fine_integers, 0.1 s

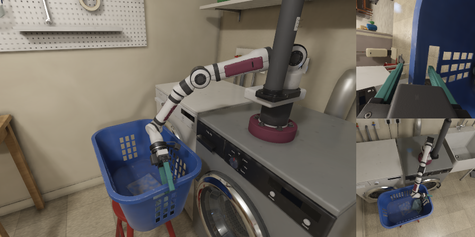R 47 431 703, -79 10 -61, 61 3 -79, 58. Camera -406 625 1219, 80 -41 -43, -46 -89 0
4709,43071,70344,-16577,-16337,7153,5751

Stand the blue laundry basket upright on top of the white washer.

2297,43408,68445,-16585,-16334,7120,5751
